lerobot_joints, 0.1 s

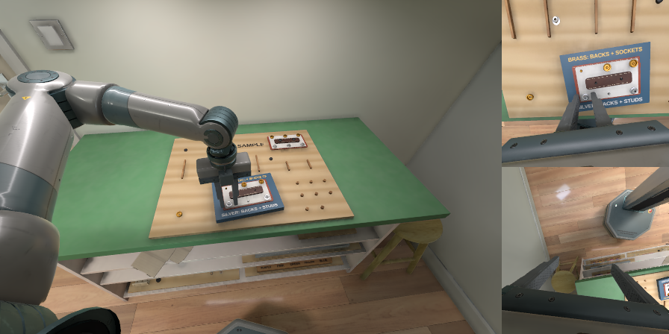R joints 17 109 11 120 -59 104 -147, 347 -493 319, 0 0 -100, 0 100 0, 128. L joints 96 40 -100 128 89 -82 -67, 464 158 53, 0 0 -100, 43 -90 0, 28. Torso joints 614. Base. Head 12 44. Camera 134 16 542, 70 16 -70, 22 -98 0
{"right_j1.pos": 16.9, "right_j2.pos": 109.1, "right_j3.pos": 11.4, "right_j4.pos": 119.6, "right_j5.pos": -58.8, "right_j6.pos": 104.4, "right_j7.pos": -147.3, "right_grip.pos": 100, "left_j1.pos": 95.6, "left_j2.pos": 40.2, "left_j3.pos": -100.0, "left_j4.pos": 128.5, "left_j5.pos": 89.4, "left_j6.pos": -82.3, "left_j7.pos": -66.7, "left_grip.pos": 22, "t1.pos": 613.7, "forward.pos": 0.0, "left.pos": 0.0, "turn_left.pos": 0.0, "pan.pos": 12.4, "tilt.pos": 44.3}

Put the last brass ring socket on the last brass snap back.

{"right_j1.pos": 16.9, "right_j2.pos": 109.1, "right_j3.pos": 11.5, "right_j4.pos": 119.6, "right_j5.pos": -58.7, "right_j6.pos": 104.4, "right_j7.pos": -147.3, "right_grip.pos": 100, "left_j1.pos": 96.9, "left_j2.pos": 41.7, "left_j3.pos": -99.2, "left_j4.pos": 129.3, "left_j5.pos": 91.1, "left_j6.pos": -83.1, "left_j7.pos": -67.0, "left_grip.pos": 22, "t1.pos": 613.7, "forward.pos": -0.1, "left.pos": 0.1, "turn_left.pos": 0.0, "pan.pos": 12.4, "tilt.pos": 44.3}
